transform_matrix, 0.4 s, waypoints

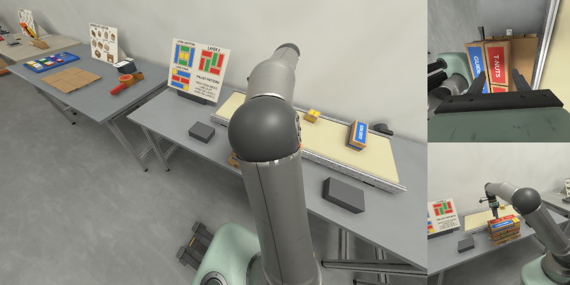R 452 236 162, -29 -1 -96, 96 2 -29, 60. Base. Camera -2 188 550, 55 32 -78, 50 -86 0
matrix: -0.026 0.955 -0.295 0.452 1.000 0.023 -0.012 0.236 -0.005 -0.295 -0.956 0.162; gripper: 0.060
base: 0.000 0.000 0.000

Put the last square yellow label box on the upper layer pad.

matrix: -0.427 0.899 -0.095 0.559 0.900 0.412 -0.143 0.168 -0.089 -0.147 -0.985 0.143; gripper: 0.068
